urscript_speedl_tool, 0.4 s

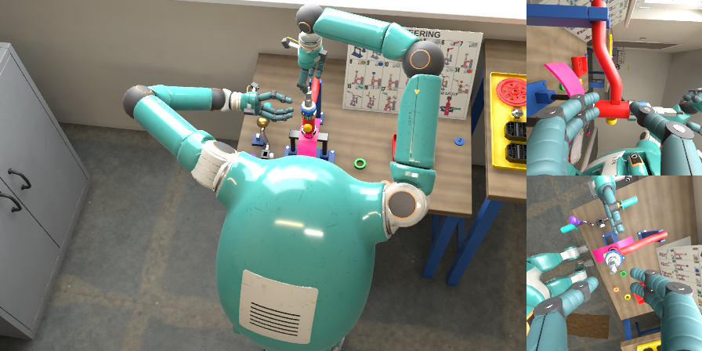R 43 1302 1101, -1 100 0, 45 0 89, 45, tips 0 -32 146, 12 30 147, -12 30 147. L -23 1486 1155, 99 2 -16, 1 -100 -1, 42, tips 0 30 146, 12 -29 147, -12 -29 147. Base. Camera 1704, -6 85 52, 100 7 0

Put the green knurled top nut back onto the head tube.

speedl(in_tool([-0.147, 0.046, -0.024, 0.01, -0.01, -0.82]), a=5) # right
rq_move(164) # right
set_thumb([0.000, 0.000, 0.000]) # right
set_index([0.000, 0.000, 0.000]) # right
set_middle([0.000, 0.000, 0.000]) # right
speedl(in_tool([0.000, 0.000, 0.000, 0.00, 0.00, 0.00]), a=5) # left
rq_move(170) # left
set_thumb([0.000, 0.000, 0.000]) # left
set_index([0.000, 0.000, 0.000]) # left
set_middle([0.000, 0.000, 0.000]) # left
set_base([0.000, 0.000, 0.000])
